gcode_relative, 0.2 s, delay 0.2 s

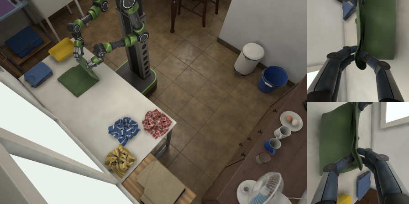R 441 -68 440, 68 44 -58, 61 11 79, 0, tips 0 -12 145, 12 6 146, -12 5 147. L 441 65 440, 68 -44 -59, -61 11 -78, 0, tips 0 10 146, 12 -7 147, -12 -7 147. Base. Camera 759 1134 1827, -29 -31 -91, -68 73 -3

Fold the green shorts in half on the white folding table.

T1 G91 G1 X-0.4 Y0.1 Z0.7 A0.0 B0.0 C0.0 S0.0
T2 G91 G1 X-0.4 Y0.0 Z0.2
M100 (base) 38.3 0.0 0.0
